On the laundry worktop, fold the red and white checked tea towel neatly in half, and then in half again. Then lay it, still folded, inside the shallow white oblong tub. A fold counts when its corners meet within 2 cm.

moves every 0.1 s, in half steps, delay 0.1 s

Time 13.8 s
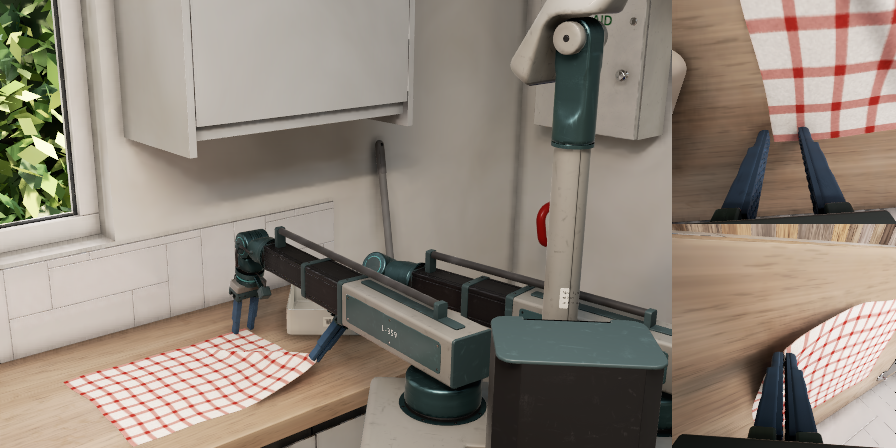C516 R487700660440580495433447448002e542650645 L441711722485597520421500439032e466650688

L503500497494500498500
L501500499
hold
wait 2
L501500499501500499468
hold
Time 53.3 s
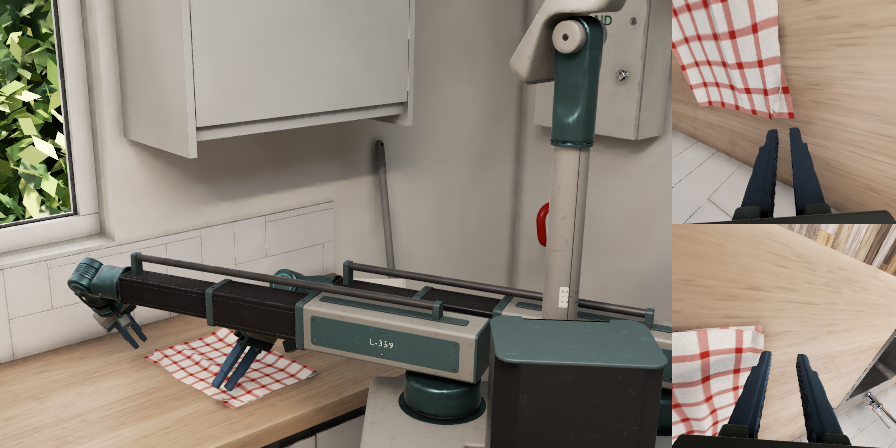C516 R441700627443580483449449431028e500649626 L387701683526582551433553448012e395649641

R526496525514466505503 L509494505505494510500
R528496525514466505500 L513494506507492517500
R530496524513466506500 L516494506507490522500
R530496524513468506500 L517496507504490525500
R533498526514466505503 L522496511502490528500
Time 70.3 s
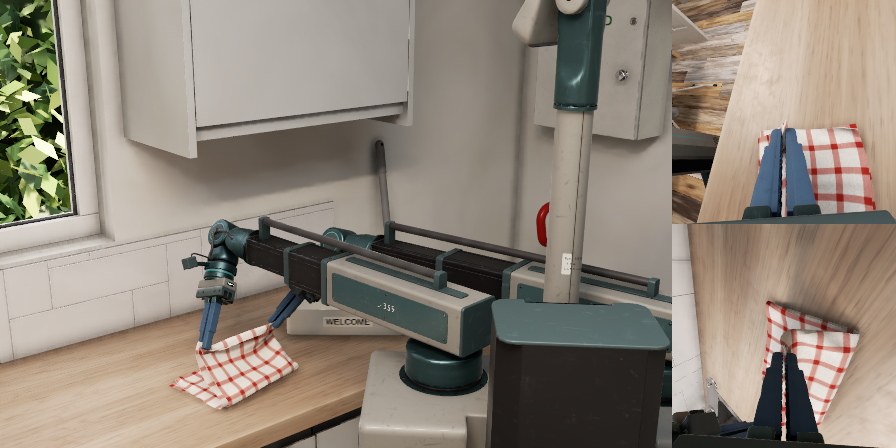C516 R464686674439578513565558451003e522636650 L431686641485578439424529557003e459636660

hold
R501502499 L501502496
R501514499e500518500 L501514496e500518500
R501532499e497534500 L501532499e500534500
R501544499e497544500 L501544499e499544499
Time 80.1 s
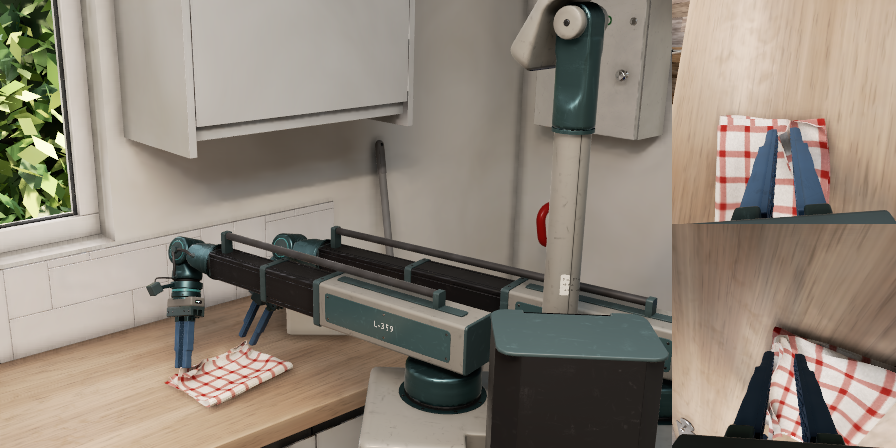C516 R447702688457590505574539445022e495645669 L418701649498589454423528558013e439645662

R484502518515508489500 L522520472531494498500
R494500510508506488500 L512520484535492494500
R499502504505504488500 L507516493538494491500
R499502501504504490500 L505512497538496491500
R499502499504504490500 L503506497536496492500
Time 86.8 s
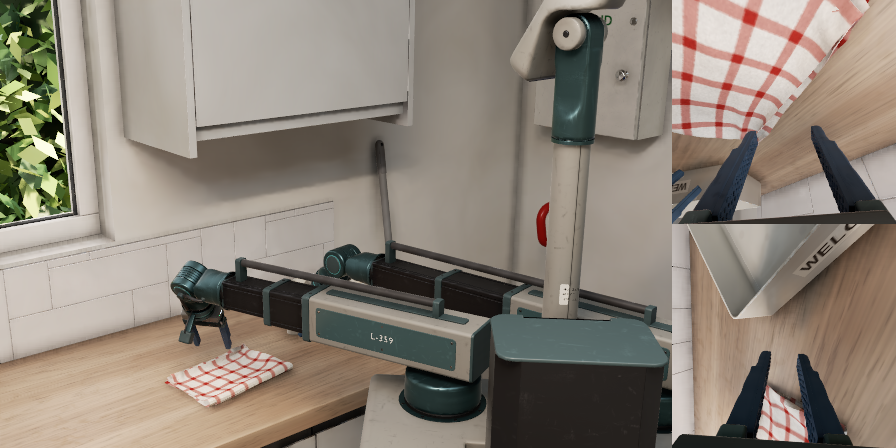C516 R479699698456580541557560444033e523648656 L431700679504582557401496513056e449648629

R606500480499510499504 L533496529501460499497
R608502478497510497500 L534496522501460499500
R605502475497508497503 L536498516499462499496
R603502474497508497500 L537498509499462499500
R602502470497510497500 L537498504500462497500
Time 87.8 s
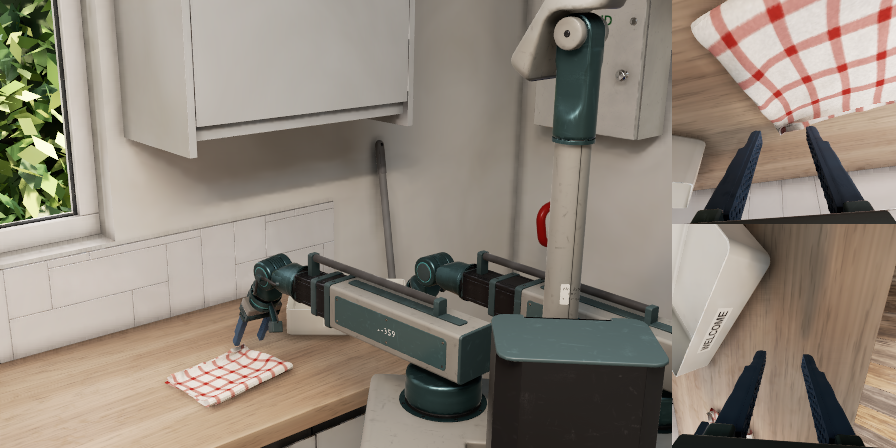C516 R532700684465583544549556433040e568648638 L450701684469584545416499445049e485648637

R588502458499508499500 L545500473500462497500
R566500465499506499500 L537500477500472497500
R540500479499504499500 L523500483500482497500
R516500491
L504498498
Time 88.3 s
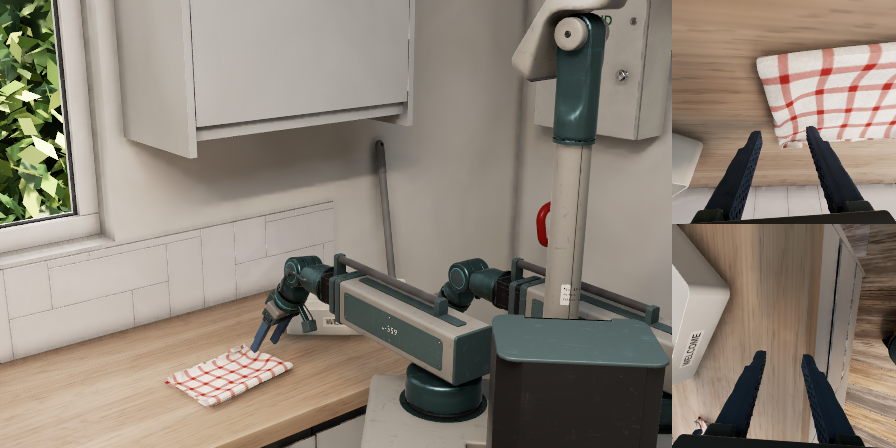C516 R549701676469584544546554430040e583648628 L458702679460585536433500426049e498648636

hold
hold
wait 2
R501502499 L501502499
R501508499e500512500 L501508499e500512500
R501510499e500512500 L501510499e500512500
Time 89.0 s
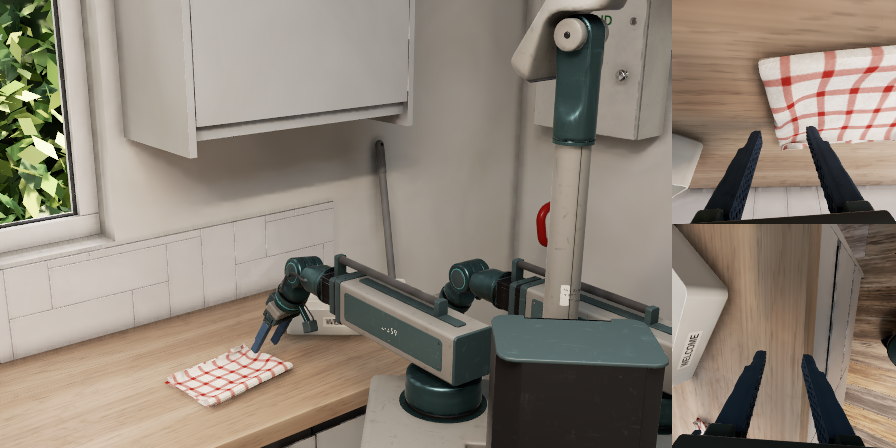C516 R549702676469584544546554429040e583649628 L458702679461585536433500426049e498649636

hold
hold
hold
L498500496497500497500
L496506496494500495500
L496512496491500489500
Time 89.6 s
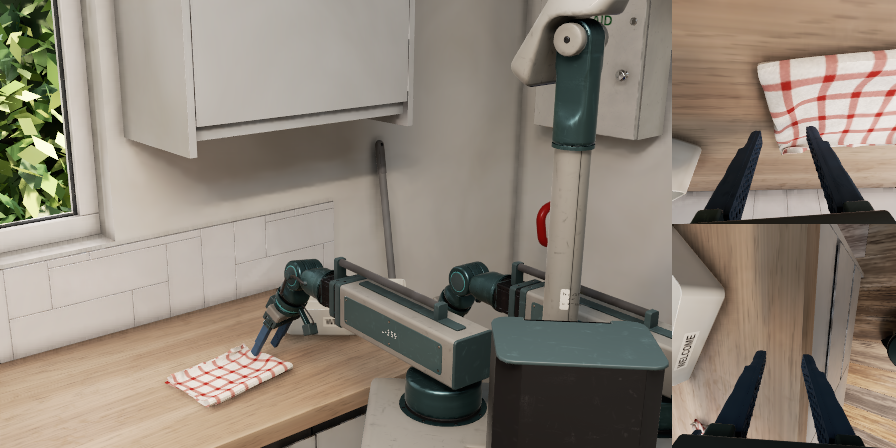C516 R549703676469584544546554429040e583650628 L458704679461585535433500426049e498650636

L497516497488500487500
L499518499486500485500
L500516500485500484500
L501514499485500484500
L501512499486500485500
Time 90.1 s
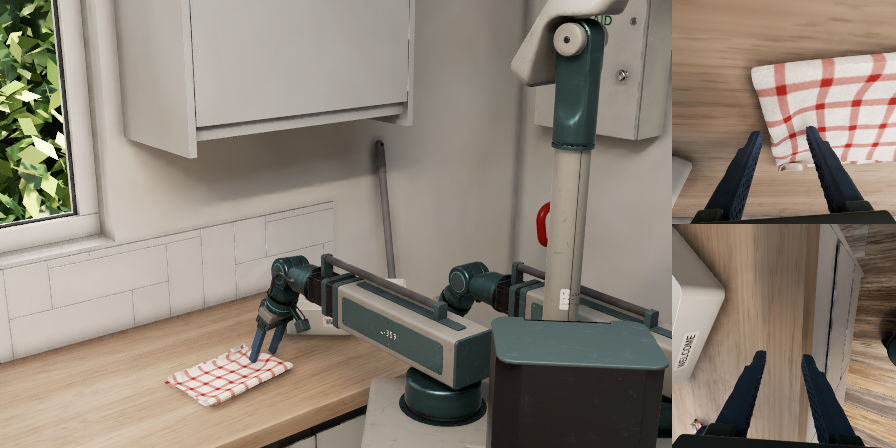C516 R549703676469584544546554429040e583650628 L457708678472592526433500426049e491650642

L501508499489500488500
L501504499493500493500
hold
hold
hold
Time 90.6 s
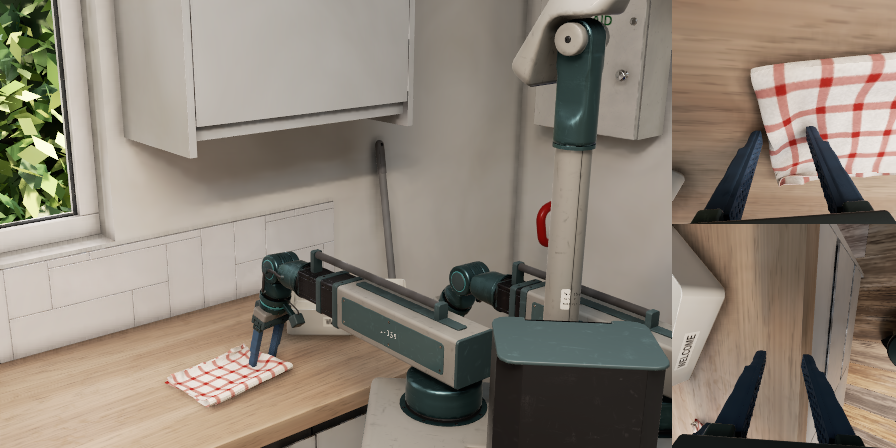C516 R549703676469584544546554430040e583650628 L457710678479596518433499426049e486650647

L495500493501500499460
L491500486503500497460
L486500482503500497460
L485500481
R500498500 L486500485
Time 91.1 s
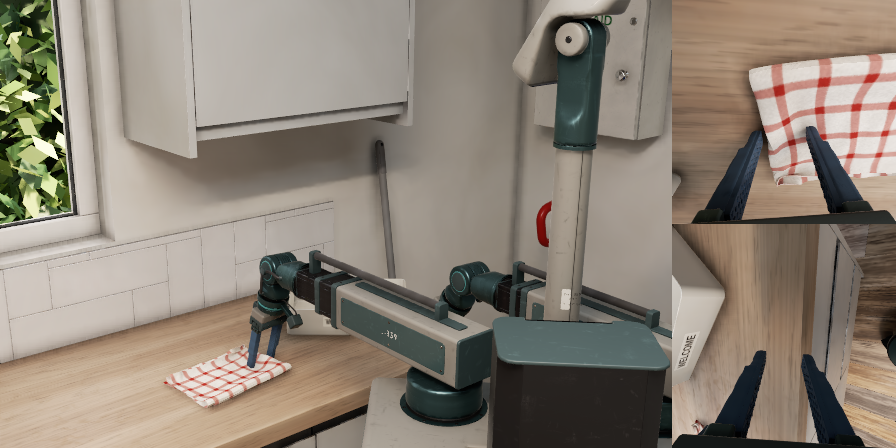C516 R549703676469584544546554430040e583650628 L456710676480596518433499426049e485650646

L491500492501500499490
L499500499501500499490
L502500504501500499494
L502500504503498497495
L502500504503498497495
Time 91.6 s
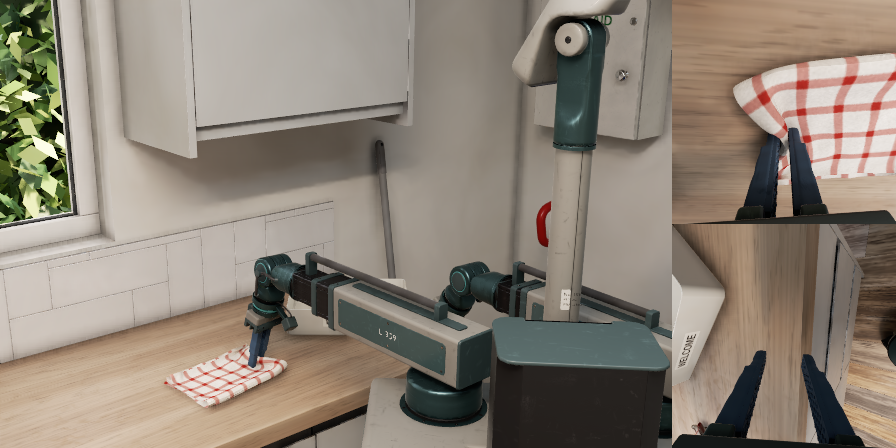C516 R549703676469584544546554430040e583650628 L453711674479596517433499426010e483650644

L499500499501500499490
L503500503501500499495
hold
hold
hold
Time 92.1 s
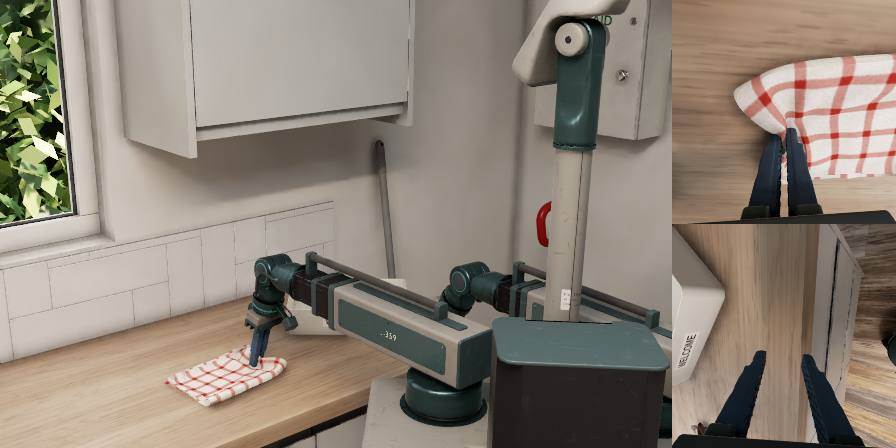C516 R549703676469584544546554430040e583650628 L454711674479596517433499425005e483650644

hold
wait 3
R500496500 L500496503
R500486500e499486499 L500486503e497486500
R500468500e499470499 L499470501e497470500
R501452499e500458497 L501450499e500458497
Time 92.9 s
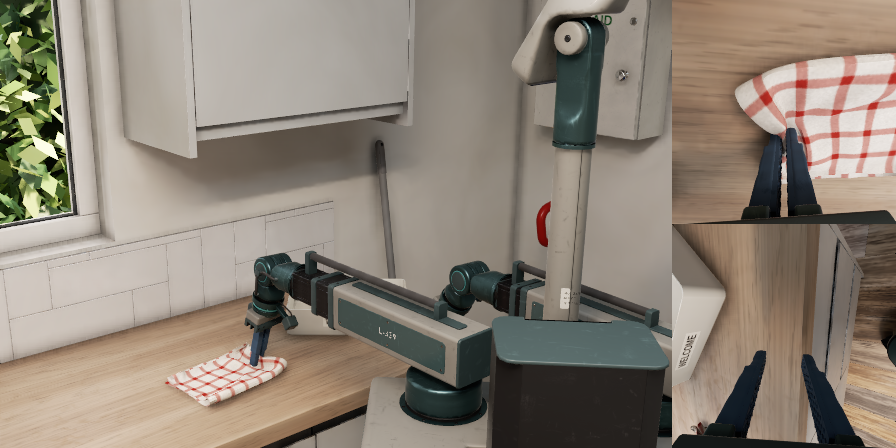C516 R549702676469584544546554429040e583649628 L454710674480596518433500425004e483649644

R501440499e502454494 L503438497e505454494
R501438499e504454493 L501438499e505454494
R501442499e502454494 L501440499e503454497
R501442499e501454496 L501438499e503454497
R501444499e500456497 L501442499e501456499
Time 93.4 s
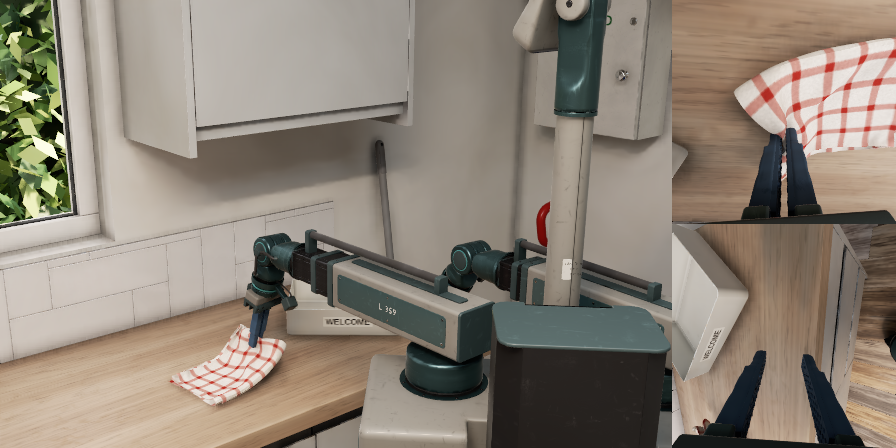C516 R549688676468583545545555430040e583635627 L454696674479596519433500425004e484635643

R503444497e500454497 L501440499e501454499
R503444500e500454500 L501442499e500454500
R503452500e497456503 L501450499e497456503
R501468499e495464506 L501464499e496464504
R501484499
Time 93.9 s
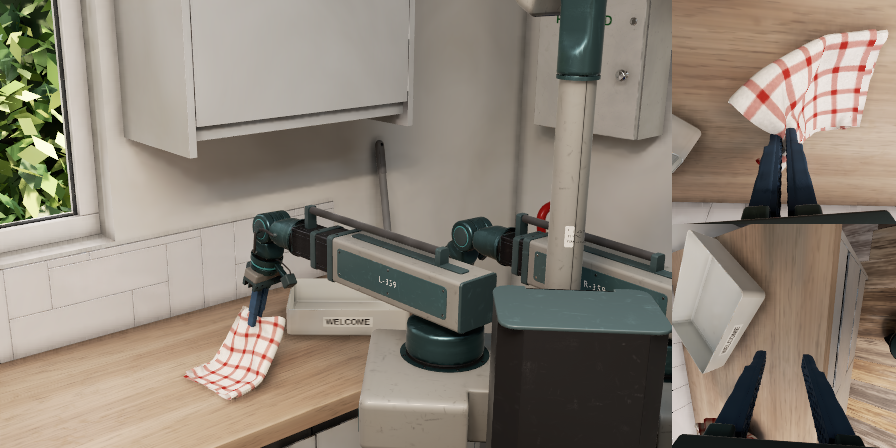C516 R549677676468583545545555430040e583625627 L453685674480596518433500425004e483625644

hold
hold
hold
hold
hold
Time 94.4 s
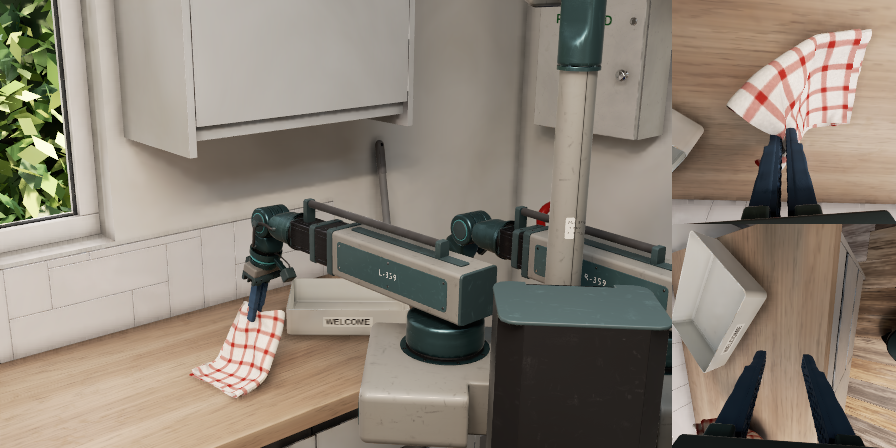C516 R549676677469584544546554430040e583623628 L453683674480596518433500425004e483623644

hold
L504496498504502496500
L504496498509502492500
L503492500516500485500
L506488502524502479500
L507484504528504474500
L509478505528506474500
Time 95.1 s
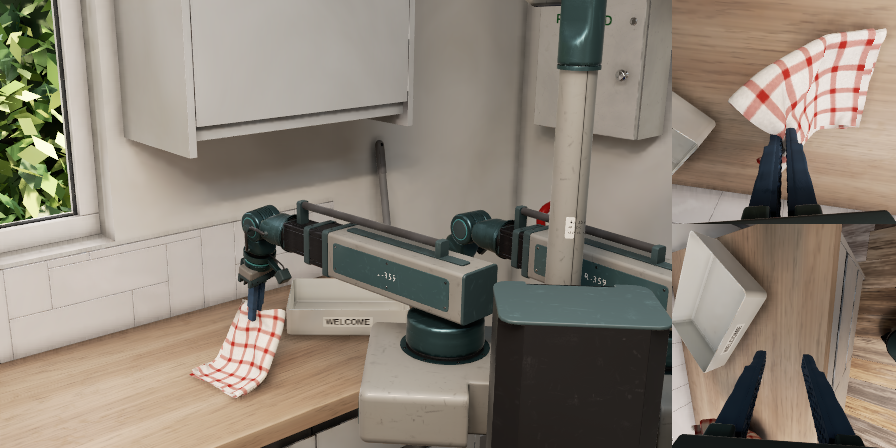C516 R549676677469584544546554429040e583623628 L454683675490595528433515427004e478623639

L512474508528508474500
L515468508527508473500
L516464509527510473500
L518460510524512473500
L518456510524512473500
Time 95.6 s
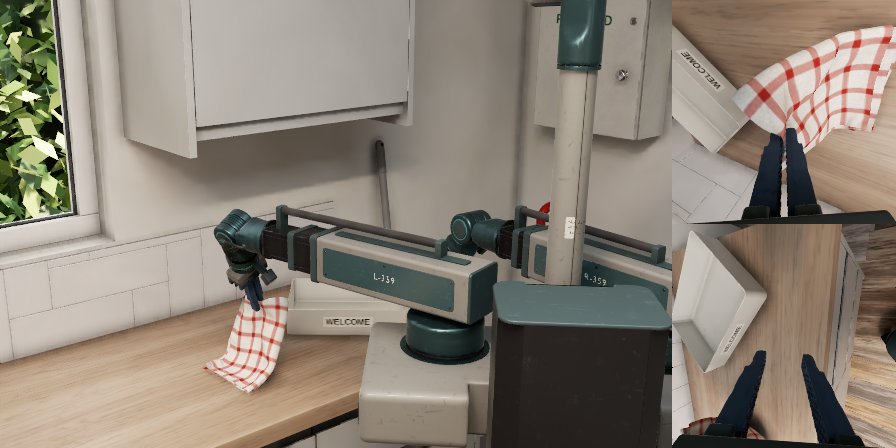C516 R549676676469584544546554429040e583623628 L457676677514585551436547439004e468623630

L518454510524512473500
L519448512522514472500
L519446512522514472500
L521442513521514470500
L522438514521514470500
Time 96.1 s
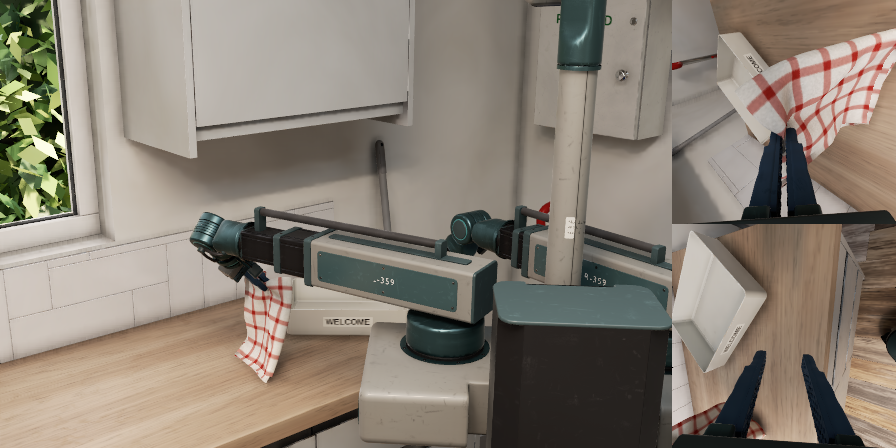C516 R549676676469584544546554429040e583623628 L461665680540566563445573459004e458623627

L525436517521516470500
L530434521519518469500
L535434523517518469500
L541432529517520469500
L549436535514522472500
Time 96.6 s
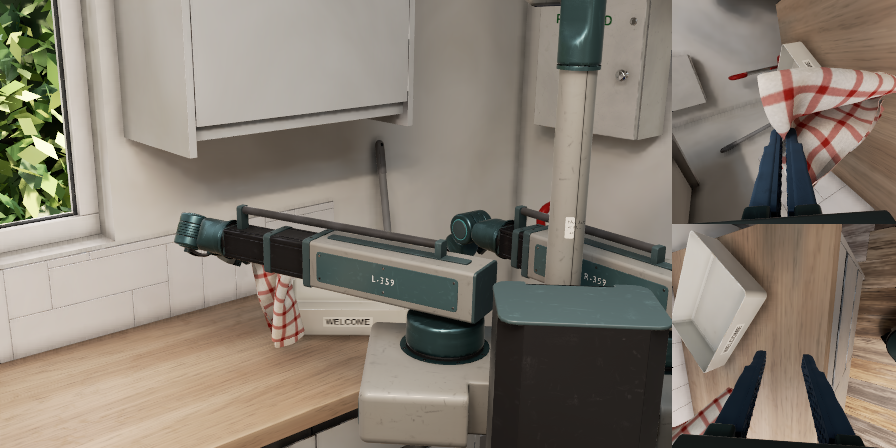C516 R549676676469584544546554429040e583623628 L467649686564542565462590479004e450623632

L559442542513524474500
L570446551510526477500
L577454555507526480500
L581466559505524486500
L583478560502522491500
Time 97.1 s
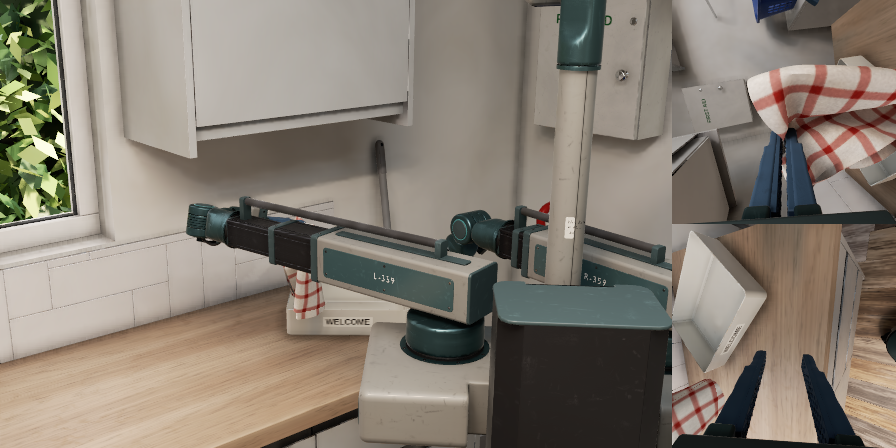C516 R549676676469584544546554429040e583623628 L483636698583520551480598494004e451623650

L584488562501520496500
L584492562501518499500
L583494560501516499500
L583496560501516499500
L584496562500514500500
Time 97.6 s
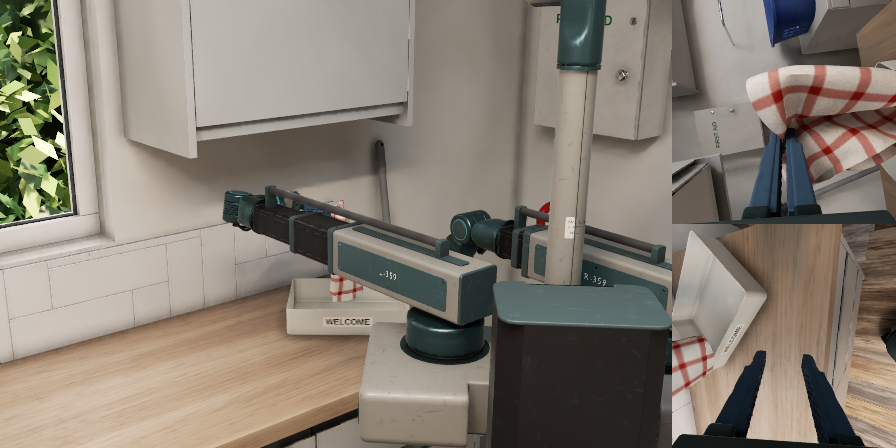C516 R549676677469584544546554429040e583623628 L504633715592516535483599498004e463623673

L582498562500512500500
L577496558500510500500
L570496551501506499500
L559496542501504499500
L547496531
